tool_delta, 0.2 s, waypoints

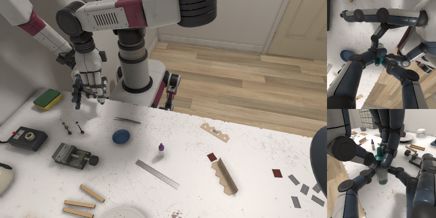R -250 482 515, 62 21 -76, -78 0 -63, 19, tips 0 -20 144, 23 86 142, 0 18 146, -23 86 142. L -240 449 518, 0 100 -1, -7 1 100, 12, tips 0 8 143, 23 1 143, 0 -22 146, -23 -78 145. Camera 588, -1 75 67, 100 1 0

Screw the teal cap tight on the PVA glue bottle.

R500500501500500500486t500530484i500500500m500456471r500500500 L499498500499500532488t500478486i500507496m500528488r500500500
